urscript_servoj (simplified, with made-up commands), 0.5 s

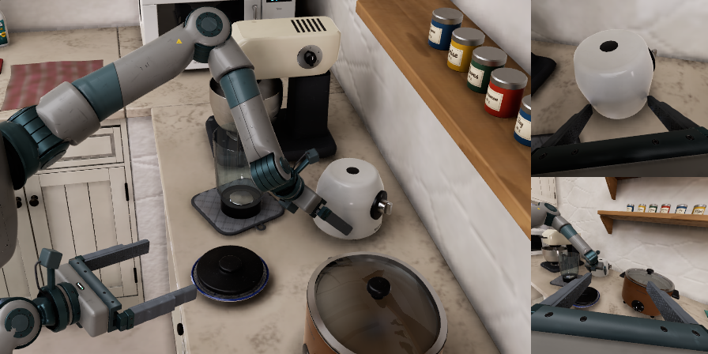R joints 78 36 -70 130 -127 32 37, 525 100 312, 29 94 -17, 96 -29 0, 128. L joints -39 115 7 113 -129 69 124, 521 682 52, 24 63 -74, 94 -35 0, 128. Torso joints 713. Camera 1135 -561 1129, -44 69 -58, 83 55 2
right: servoj([1.3583, 0.6303, -1.2172, 2.2745, -2.2233, 0.5622, 0.6452])
right: rq_move(0)
left: servoj([-0.6803, 2.0014, 0.1245, 1.9686, -2.2542, 1.1959, 2.1701])
left: rq_move(0)
set_torso([0.713])

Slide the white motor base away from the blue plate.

right: servoj([1.3573, 0.6293, -1.2170, 2.2752, -2.2254, 0.5639, 0.6460])
left: servoj([-0.6855, 1.9972, 0.1180, 1.9290, -2.2454, 1.1959, 2.1719])
left: rq_move(1)
